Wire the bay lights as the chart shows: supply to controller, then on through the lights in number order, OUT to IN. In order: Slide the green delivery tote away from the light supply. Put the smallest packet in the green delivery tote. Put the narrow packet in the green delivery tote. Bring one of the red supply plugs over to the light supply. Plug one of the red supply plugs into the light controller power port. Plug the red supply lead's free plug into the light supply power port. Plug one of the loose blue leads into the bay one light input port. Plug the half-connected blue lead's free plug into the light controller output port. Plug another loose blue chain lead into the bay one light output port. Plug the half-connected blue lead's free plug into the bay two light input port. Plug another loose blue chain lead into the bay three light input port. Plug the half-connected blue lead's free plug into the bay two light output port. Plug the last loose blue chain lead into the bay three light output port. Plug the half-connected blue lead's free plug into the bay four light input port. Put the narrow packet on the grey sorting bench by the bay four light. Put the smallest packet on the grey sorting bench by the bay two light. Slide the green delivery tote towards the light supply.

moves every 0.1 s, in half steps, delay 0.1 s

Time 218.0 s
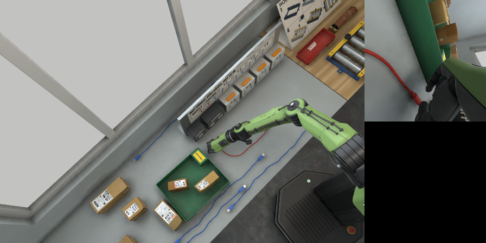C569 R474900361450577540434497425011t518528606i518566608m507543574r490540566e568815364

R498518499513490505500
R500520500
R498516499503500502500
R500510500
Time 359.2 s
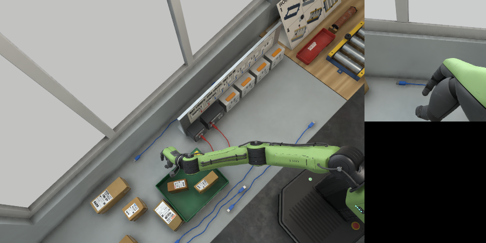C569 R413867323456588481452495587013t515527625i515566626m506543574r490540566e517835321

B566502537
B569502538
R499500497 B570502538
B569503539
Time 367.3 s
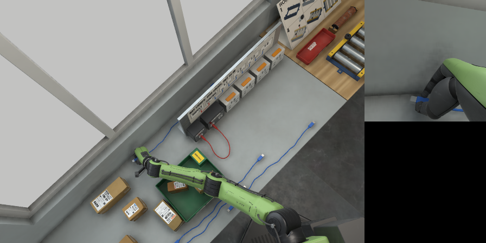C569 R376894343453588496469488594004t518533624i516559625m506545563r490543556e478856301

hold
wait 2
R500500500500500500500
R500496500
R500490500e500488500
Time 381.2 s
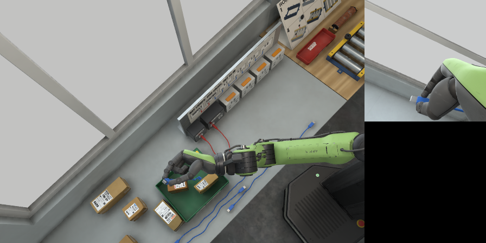C569 R460718294426483435433507574003t517533624i516559625m506545563r490543555e537794329

R501500498500500500500 B427502478
B429501479
B432501480
B436501480
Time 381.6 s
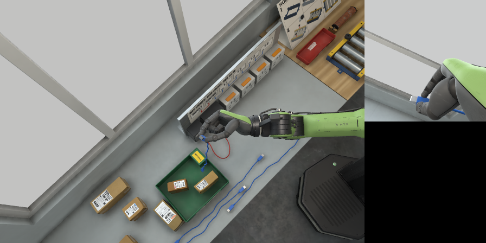C569 R485719322422483440438508578003t517533624i516559625m506545563r490543555e564794352

B440501481
R498500496 B444501483
R499500495 B450501484
B454501486
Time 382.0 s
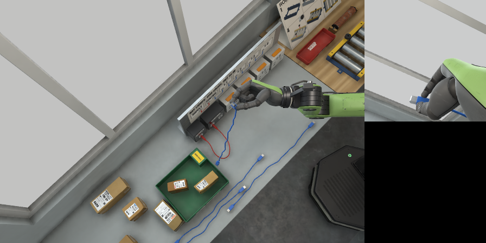C569 R508718345419483444442508581003t517533624i516559625m506545563r490543555e587794369

B460501489
B466501490
B473500492
B478500495
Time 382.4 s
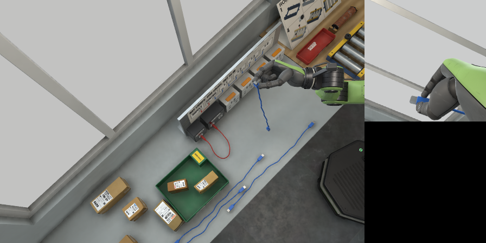C569 R523718359417482447445508583003t517533624i516559625m506545563r490543555e601794379

B485500496
B491500496
hold
hold
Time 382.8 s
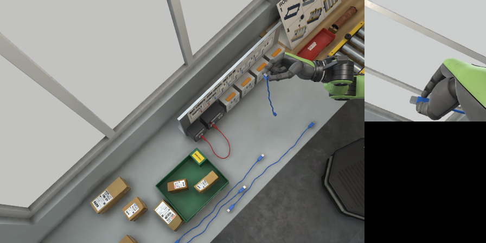C569 R528718362417483448446507584003t517533624i516559625m506545563r490543555e606794382

hold
hold
hold
hold
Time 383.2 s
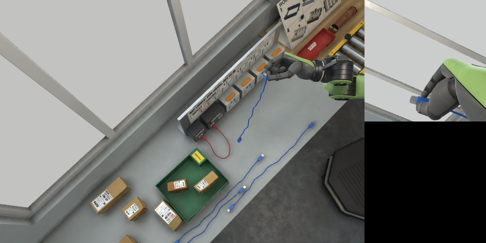C569 R528719362416483448446508584003t517533624i516559625m506545563r490543555e606794382

hold
hold
hold
hold
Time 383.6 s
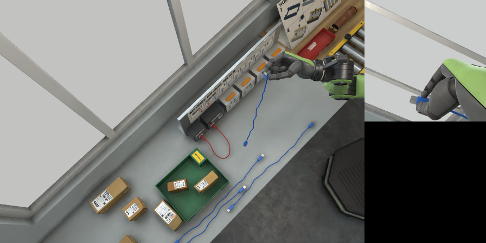C569 R528718363416483448446508584003t517533624i516559625m506545563r490543555e606794382

hold
R501500498
hold
R499500497
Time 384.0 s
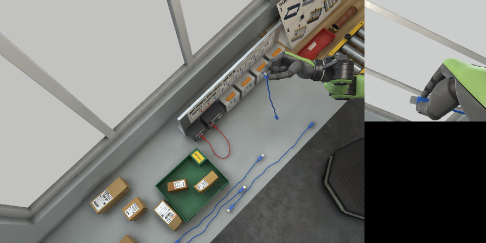C569 R528718363416483448446508584003t517533624i516559625m506545563r490543555e606794382

R501498498500500500500
R501498498
hold
hold
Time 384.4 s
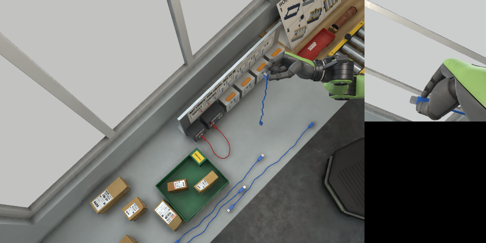C569 R528718362417483448446508584003t517533624i516559625m506545563r490543555e606794382

R500500500
hold
hold
hold
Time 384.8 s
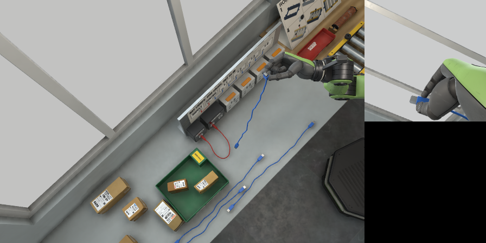C569 R528718362417483448446508584003t517533624i516559625m506545563r490543555e606794382

hold
hold
hold
hold
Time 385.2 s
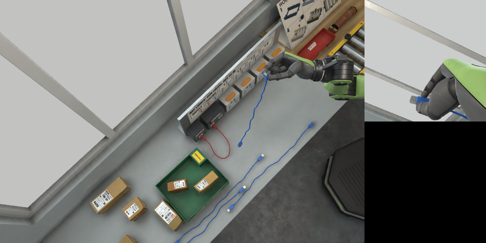C569 R528718362416483448446508584003t517533624i516559625m506545563r490543555e606794382

hold
hold
hold
hold
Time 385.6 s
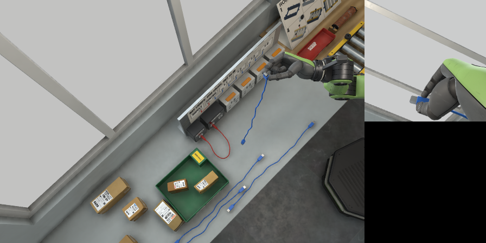C569 R528718362416483448446508584003t517533624i516559625m506545563r490543555e606794382

hold
hold
hold
R500520500502500497500
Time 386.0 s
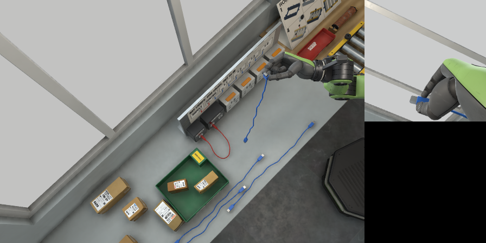C569 R528718362416483448446508584003t517533624i516559625m506545563r490543555e606794382

R500542500505502491500
R500566500505504487500
R502576501508504484500
R504580500508504484500
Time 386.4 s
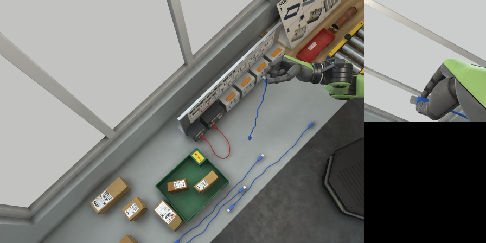C569 R528728363415490449448509585003t517533624i516559625m506545563r490543555e609799385

R506570501506504485500t500510497i502489496
R506556501505502487500t500509498i502490497
R504544500505502491500
R504532500504502493500
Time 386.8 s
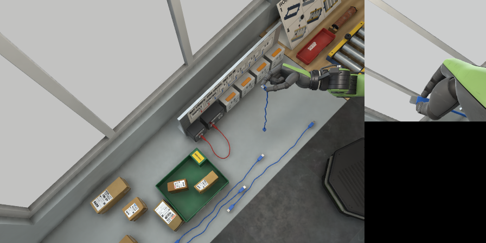C569 R529742363413501451451510587004t517533624i516559625m506545563r490543555e612805389

R504524500503502495500
R504518500503500495500
R504518500502500497500
R504520500502502497500
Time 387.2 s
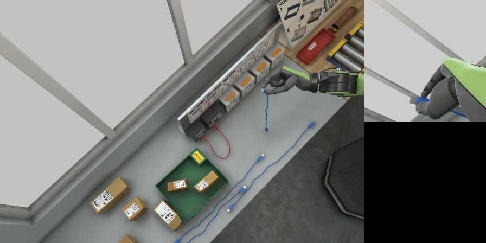C569 R530748364413505451452509587004t517533624i516559625m506545563r490543555e614807390

R505520503503502495500
R505518503
R506518501502502497500
R508522502503502495500
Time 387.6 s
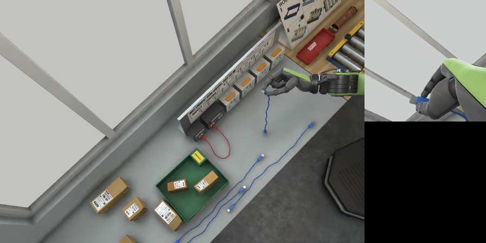C569 R531752364413508452453509588004t517533624i516559625m506545563r490543555e615808392

R510524503503502495500
R513536505505502491500
R520548510508504491500
R531562518513506487500
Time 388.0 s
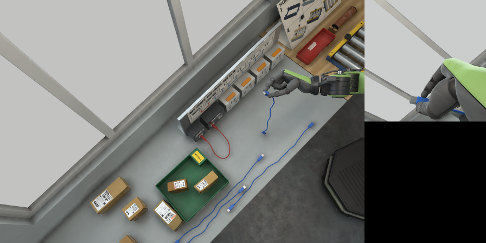C569 R533758365412514454455509589004t517533624i516559625m506545563r490543555e619811396

R540570524514508485500
R546572525515508483500t500511496i501490496
R548572524517508482500t501513495i502487495
R550572525517508482500t501516495i502485495
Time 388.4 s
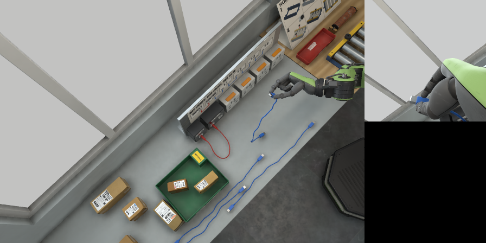C569 R541773371412527461461505592003t517533624i516559625m506545563r490543555e627814406

R552572526517508482500t501517494i502483494
R551570528517508482500t501519493i503481492
R549568527518508481500t502521492i504479491
R547570526517508480500
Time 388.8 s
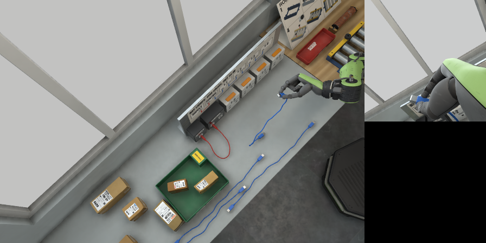C569 R552788377414542470466497594003t517534624i516558625m506545563r490543555e636813418

R547570526517508480500
R546572528515508479500t501521492
R546572528515508479500
R545574527513508478500
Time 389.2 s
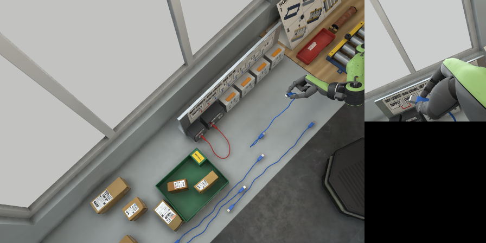C569 R562803383420556481471491595002t517534624i518558625m506545563r490543555e644810425

R544574528512506479500
R542574527511506478500
R544574528511508478500
R541576529508508479500
